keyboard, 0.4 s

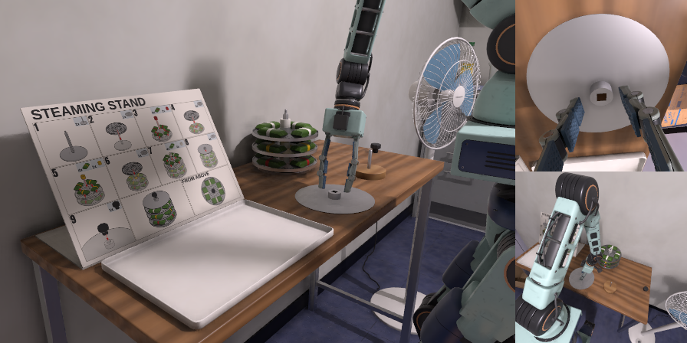R 199 337 948, -14 94 -31, 91 0 -42, 53. Base. Camera 379, 0 31 95, 100 -1 0

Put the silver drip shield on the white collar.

> f10
